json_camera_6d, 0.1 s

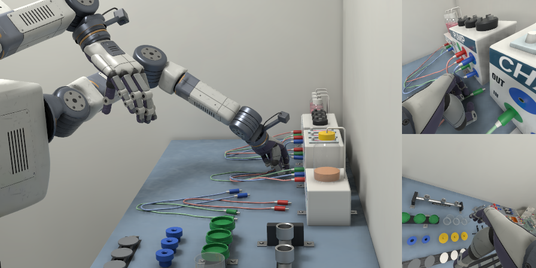R -139 -43 1271, 5 97 25, 77 12 -62, 96, tips 15 -12 123, 21 106 124, 4 106 125, -13 107 122, -28 104 102. L 247 116 1944, 41 91 10, -32 24 -92, 8, tips 18 -31 106, 18 -64 109, 6 -44 74, -10 -40 66, -22 -40 59. Base. Camera 614, -5 -97 -25
{"right": {"position": [-0.139, -0.043, 1.271], "rotation": [0.630, -0.224, 0.743, 0.775, 0.122, -0.620], "gripper": 0.096, "thumb": [0.015, -0.012, 0.123], "index": [0.021, 0.106, 0.124], "middle": [0.004, 0.106, 0.125], "ring": [-0.013, 0.107, 0.122], "little": [-0.028, 0.104, 0.102]}, "left": {"position": [0.247, 0.116, 1.944], "rotation": [0.857, -0.342, -0.386, -0.315, 0.245, -0.917], "gripper": 0.008, "thumb": [0.018, -0.031, 0.106], "index": [0.018, -0.064, 0.109], "middle": [0.006, -0.044, 0.074], "ring": [-0.010, -0.040, 0.066], "little": [-0.022, -0.040, 0.059]}, "base": [0.000, 0.000, 0.000]}

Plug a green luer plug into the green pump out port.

{"right": {"position": [-0.139, -0.043, 1.271], "rotation": [0.630, -0.224, 0.744, 0.775, 0.122, -0.620], "gripper": 0.096, "thumb": [0.015, -0.012, 0.123], "index": [0.021, 0.106, 0.124], "middle": [0.004, 0.106, 0.125], "ring": [-0.013, 0.107, 0.122], "little": [-0.028, 0.104, 0.102]}, "left": {"position": [0.251, 0.113, 1.950], "rotation": [0.883, -0.336, -0.326, -0.248, 0.255, -0.934], "gripper": 0.010, "thumb": [0.018, -0.030, 0.106], "index": [0.018, -0.066, 0.108], "middle": [0.006, -0.044, 0.074], "ring": [-0.010, -0.040, 0.066], "little": [-0.022, -0.040, 0.059]}, "base": [0.000, 0.000, 0.000]}
